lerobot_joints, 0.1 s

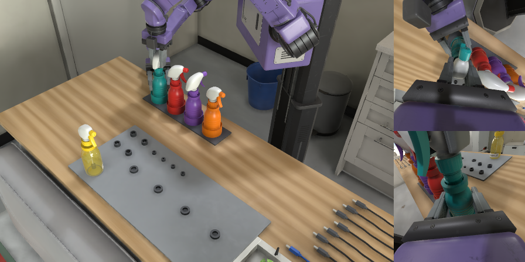R joints 44 48 108 101 129 37 -98, 465 -4 75, 10 96 -26, 99 -10 0, 56. L joints 144 -12 33 95 1 -57 110, 464 -8 175, 2 0 -100, -79 61 -2, 29. Torso joints 809. Base. Camera 600 1219 945, -17 -72 -67, -98 22 0
{"right_j1.pos": 43.5, "right_j2.pos": 47.9, "right_j3.pos": 107.5, "right_j4.pos": 100.7, "right_j5.pos": 128.7, "right_j6.pos": 36.9, "right_j7.pos": -98.5, "right_grip.pos": 59, "left_j1.pos": 144.1, "left_j2.pos": -11.8, "left_j3.pos": 33.0, "left_j4.pos": 94.9, "left_j5.pos": 0.7, "left_j6.pos": -57.1, "left_j7.pos": 110.2, "left_grip.pos": 30, "t1.pos": 809.3, "forward.pos": 0.0, "left.pos": 0.0, "turn_left.pos": 0.0}

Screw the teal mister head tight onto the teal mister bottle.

{"right_j1.pos": 43.8, "right_j2.pos": 48.1, "right_j3.pos": 107.4, "right_j4.pos": 101.0, "right_j5.pos": 128.5, "right_j6.pos": 36.7, "right_j7.pos": -98.0, "right_grip.pos": 56, "left_j1.pos": 141.4, "left_j2.pos": -10.2, "left_j3.pos": 34.4, "left_j4.pos": 94.5, "left_j5.pos": -3.9, "left_j6.pos": -57.4, "left_j7.pos": 100.4, "left_grip.pos": 0, "t1.pos": 808.6, "forward.pos": 0.0, "left.pos": 0.0, "turn_left.pos": 0.0}
